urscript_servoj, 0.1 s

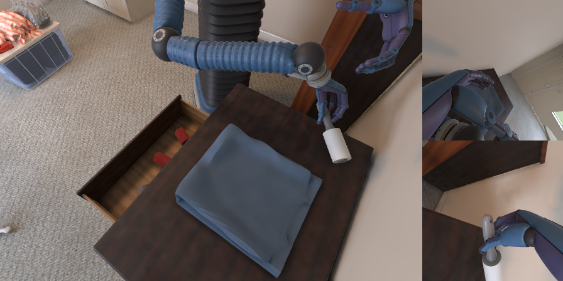R joints 75 15 -65 80 -107 61 125, 872 133 419, 50 5 -87, -18 98 -5, 21, tips 16 27 145, 24 61 142, 7 64 143, -10 58 137. L joints 134 35 -134 96 -12 2 -122, 877 49 736, 16 -98 -12, -89 -20 41, 116, tips 15 27 139, 23 -111 142, 6 -111 142, -11 -112 137. Torso joints 309. Camera 1244 -322 1007, -51 10 -85, 18 98 1
servoj([1.3031, 0.2620, -1.1352, 1.3936, -1.8634, 1.0683, 2.1873]) # right
rq_move(210) # right
set_thumb([0.016, 0.027, 0.145]) # right
set_index([0.024, 0.061, 0.142]) # right
set_middle([0.007, 0.064, 0.143]) # right
set_ring([-0.010, 0.058, 0.137]) # right
servoj([2.3344, 0.6144, -2.3310, 1.6720, -0.2103, 0.0356, -2.1331]) # left
rq_move(0) # left
set_thumb([0.015, 0.027, 0.139]) # left
set_index([0.023, -0.111, 0.142]) # left
set_middle([0.006, -0.111, 0.142]) # left
set_ring([-0.011, -0.112, 0.137]) # left
set_torso([0.309])

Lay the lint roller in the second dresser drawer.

servoj([1.3262, 0.2828, -1.1190, 1.4182, -1.8436, 1.0989, 2.1963]) # right
rq_move(243) # right
set_thumb([0.017, 0.059, 0.141]) # right
set_index([0.020, 0.039, 0.133]) # right
set_middle([0.006, 0.049, 0.136]) # right
set_ring([-0.010, 0.053, 0.136]) # right
